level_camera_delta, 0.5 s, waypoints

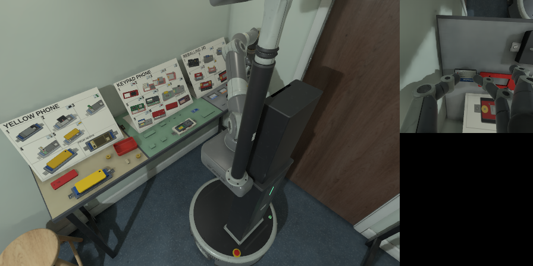R 350 789 1384, 2 99 10, -73 8 -68, 28, tips 0 -26 176, 30 101 173, 0 26 178, -30 100 173. Base. Camera 859, 0 72 70, 100 0 0

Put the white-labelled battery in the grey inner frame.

R373455354552500499485t500504499i500500500m500493498r500500500 B500500500
